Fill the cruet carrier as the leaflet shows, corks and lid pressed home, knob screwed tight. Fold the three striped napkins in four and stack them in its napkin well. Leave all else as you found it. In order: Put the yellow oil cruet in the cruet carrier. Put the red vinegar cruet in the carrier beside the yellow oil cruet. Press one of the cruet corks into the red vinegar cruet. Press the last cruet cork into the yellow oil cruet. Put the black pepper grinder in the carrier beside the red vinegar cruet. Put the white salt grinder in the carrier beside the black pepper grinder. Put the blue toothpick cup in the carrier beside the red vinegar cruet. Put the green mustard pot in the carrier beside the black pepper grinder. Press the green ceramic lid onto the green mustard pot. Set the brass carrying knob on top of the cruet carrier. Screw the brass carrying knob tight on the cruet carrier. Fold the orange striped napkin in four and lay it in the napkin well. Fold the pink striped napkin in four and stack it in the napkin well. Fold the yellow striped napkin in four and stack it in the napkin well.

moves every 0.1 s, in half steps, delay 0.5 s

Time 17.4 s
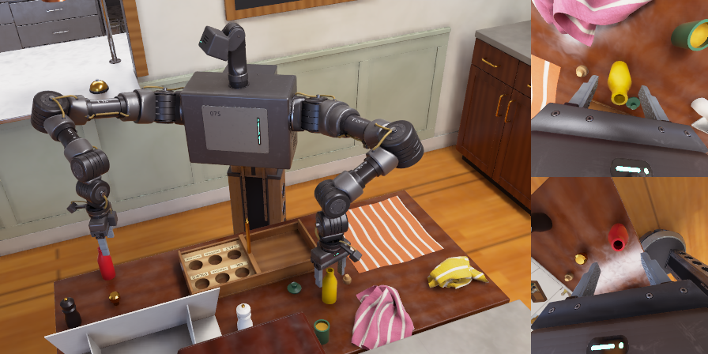C535 R365779570500600500493500600072e330684614 L537794540500600500417500443072e583693562

hold
hold
R500508500
R500516500
R501532502
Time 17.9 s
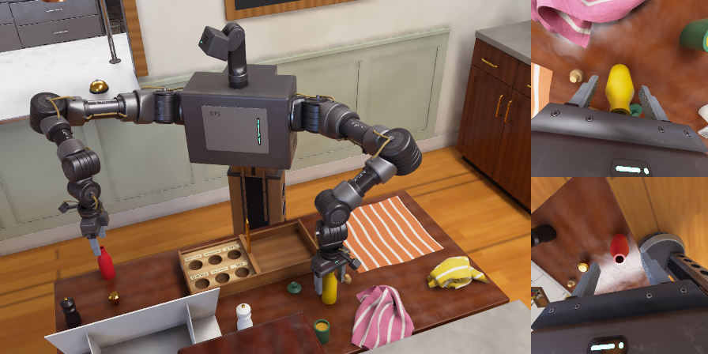C535 R360779570500600500493500600072e328686616 L537799540500600500417500444072e583696562

R501544502
R501554502
R500556500
R500556500
R500552500e498544491
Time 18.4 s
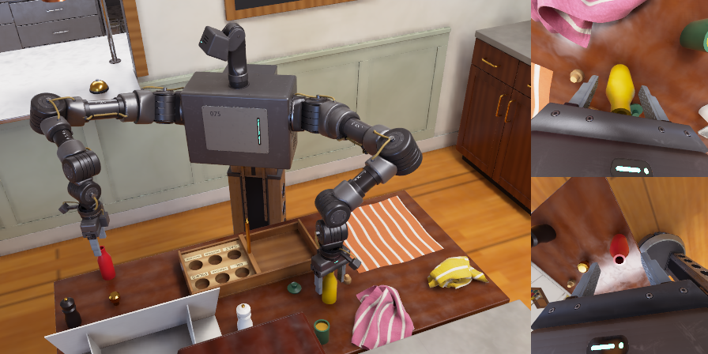C535 R360781570500600500493500600072e328687615 L537799540500600500417500444072e583696562

R501540502e496538495
R500526500
R500514500
L500500500
hold
